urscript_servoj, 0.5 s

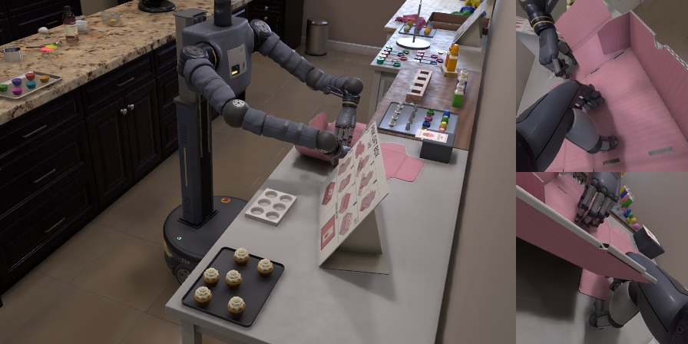R joints 74 28 -83 48 126 -60 -78, 668 -143 7, 8 17 -98, 16 97 18, 27, tips 16 18 106, 16 76 107, 6 43 74, -10 40 66, -21 39 60. L joints 51 21 -45 81 71 -78 -39, 574 48 17, 1 -1 -100, -20 98 -1, 63, tips 15 -8 124, 21 -85 125, 4 -86 125, -12 -86 122, -28 -88 109. Torso joints 673. Base. Camera 1232 -1685 964, -44 74 -52, 85 52 3
servoj([1.3001, 0.4949, -1.4547, 0.8406, 2.2035, -1.0491, -1.3605]) # right
rq_move(183) # right
set_thumb([0.016, 0.018, 0.106]) # right
set_index([0.016, 0.076, 0.107]) # right
set_middle([0.006, 0.043, 0.074]) # right
set_ring([-0.010, 0.040, 0.066]) # right
set_little([-0.021, 0.039, 0.060]) # right
servoj([0.8978, 0.3655, -0.7820, 1.4149, 1.2431, -1.3588, -0.6779]) # left
rq_move(87) # left
set_thumb([0.015, -0.008, 0.124]) # left
set_index([0.021, -0.085, 0.125]) # left
set_middle([0.004, -0.086, 0.125]) # left
set_ring([-0.012, -0.086, 0.122]) # left
set_little([-0.028, -0.088, 0.109]) # left
set_torso([0.673])
set_base([0.000, 0.000, 0.0000])

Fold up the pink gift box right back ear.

servoj([1.2850, 0.4589, -1.4484, 0.7987, 2.1973, -1.0456, -1.3730]) # right
rq_move(182) # right
set_thumb([0.016, 0.017, 0.107]) # right
set_index([0.016, 0.077, 0.107]) # right
set_middle([0.006, 0.043, 0.073]) # right
set_little([-0.021, 0.039, 0.059]) # right
servoj([0.8782, 0.3659, -0.7862, 1.3989, 1.2411, -1.3457, -0.6892]) # left
rq_move(128) # left
set_thumb([0.020, -0.014, 0.125]) # left
set_index([0.020, -0.085, 0.125]) # left
set_middle([0.004, -0.083, 0.126]) # left
set_ring([-0.012, -0.087, 0.122]) # left
set_torso([0.672])
set_base([0.000, 0.000, 0.0002])
